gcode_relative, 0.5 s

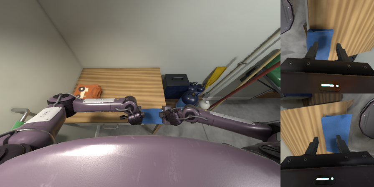R 360 -160 580, 42 7 -90, -91 3 -42, 50. L 359 8 578, 41 -8 -91, 91 4 41, 50. Base. Head 0 58. Camera 123 -2 1236, 53 0 -85, 0 -100 0

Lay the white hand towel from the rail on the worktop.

T1 G91 G1 X54.5 Y14.2 Z38.9 A4.7 B8.4 C1.4 S49.9
T2 G91 G1 X55.1 Y27.1 Z39.5 A-4.6 B8.2 C-1.4 S50.4
